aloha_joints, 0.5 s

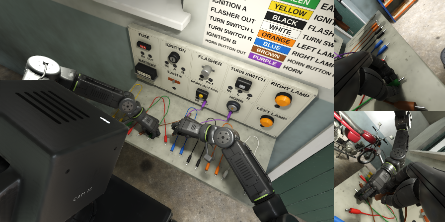R joints 39 41 -58 106 104 -45 -64, 423 1 134, 7 50 -86, -9 87 49, 3, tips 10 30 105, 20 43 106, 5 48 106, -8 36 47, -18 35 42. L joints 77 47 -118 103 102 -25 -47, 414 119 13, 0 0 -100, -7 100 0, 10, tips 11 -27 105, 21 -49 106, 5 -51 105, -9 -36 47, -18 -35 43. Torso joints 764. Base. Camera 80 -153 868, 47 27 -84, 49 -87 -1
[1.341, 0.823, -2.055, 1.795, 1.776, -0.435, -0.821, 0.12, 0.011, -0.027, 0.105, 0.021, -0.049, 0.106, 0.005, -0.051, 0.105, -0.009, -0.036, 0.047, -0.018, -0.035, 0.043, 0.676, 0.707, -1.016, 1.855, 1.814, -0.782, -1.120, 0.03, 0.010, 0.030, 0.105, 0.020, 0.043, 0.106, 0.005, 0.048, 0.106, -0.008, 0.036, 0.047, -0.018, 0.035, 0.042, 0.764, 0.000, 0.000, 0.000]

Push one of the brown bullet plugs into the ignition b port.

[1.397, 0.854, -2.051, 1.856, 1.756, -0.470, -0.767, 0.27, 0.012, -0.021, 0.105, 0.020, -0.057, 0.106, 0.005, -0.056, 0.105, -0.009, -0.034, 0.052, -0.018, -0.033, 0.047, 0.676, 0.707, -1.016, 1.856, 1.814, -0.782, -1.120, 0.00, 0.013, 0.043, 0.101, 0.019, 0.037, 0.103, 0.005, 0.041, 0.103, -0.009, 0.036, 0.047, -0.018, 0.035, 0.042, 0.764, 0.000, 0.000, 0.000]
